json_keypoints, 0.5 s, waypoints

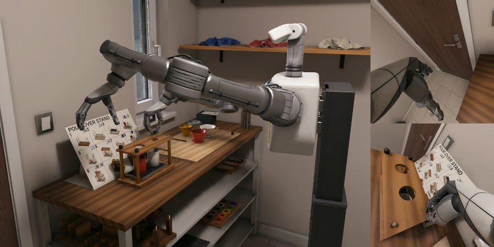R 713 -120 1045, 0 0 -100, 84 54 0, 10, tips 16 35 135, 26 60 136, 7 63 136, -11 46 60. L 676 410 1229, 0 0 -100, -71 -71 1, 104, tips 9 10 133, 25 -112 135, 7 -113 135, -11 -113 131. Base. Camera -7 1432 1564, 32 -91 -27, -94 -33 -1
{"right": {"points": [713.3, -119.8, 1165.4, 700.8, -127.9, 1045.4, 725.9, -111.7, 1045.4], "thumb": [16.0, 35.4, 134.7], "index": [26.1, 60.3, 135.5], "middle": [6.9, 62.7, 135.6], "ring": [-10.9, 46.4, 59.8]}, "left": {"points": [676.9, 410.2, 1348.8, 632.7, 366.1, 1229.1, 720.3, 453.5, 1228.4], "thumb": [8.8, 9.9, 133.1], "index": [24.9, -112.5, 134.8], "middle": [6.5, -112.6, 135.3], "ring": [-11.4, -113.2, 131.3]}, "base": [0.0, 0.0, 0.000]}

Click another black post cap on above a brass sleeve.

{"right": {"points": [714.0, -120.2, 1164.7, 698.8, -129.1, 1044.8, 727.5, -110.8, 1044.6], "thumb": [16.0, 34.1, 134.5], "index": [25.4, 62.2, 135.3], "middle": [7.4, 64.6, 134.8], "ring": [-10.9, 46.5, 59.7]}, "left": {"points": [677.3, 409.8, 1348.7, 632.2, 366.9, 1228.9, 721.0, 453.0, 1228.5]}, "base": [0.0, -0.1, 0.000]}
